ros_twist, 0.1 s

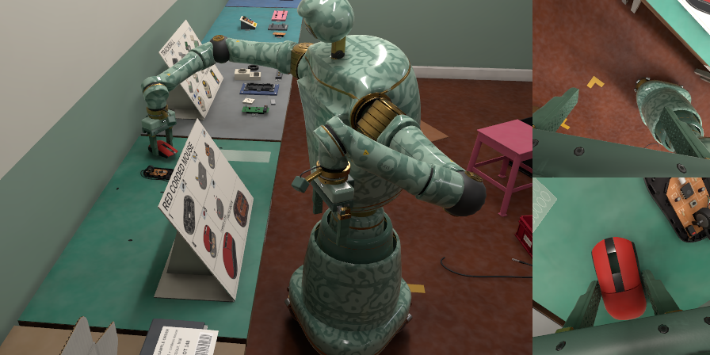R 583 -335 30, -1 0 -100, 84 55 -1, 56. L 339 441 197, 0 0 -100, 0 -100 0, 110. Base. Camera 776 1270 903, -28 -80 -53, -94 34 -1

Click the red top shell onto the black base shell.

right_twist: {linear: {x: 0.000, y: 0.013, z: 0.077}, angular: {x: 0.00, y: 0.00, z: -1.46}}
right_gripper: {position: 0.048}
left_twist: {linear: {x: 0.000, y: 0.000, z: 0.000}, angular: {x: 0.00, y: 0.00, z: 0.00}}
left_gripper: {position: 0.110}
cmd_vel: {linear: {x: 0.000, y: 0.000}, angular: {z: 0.00}}
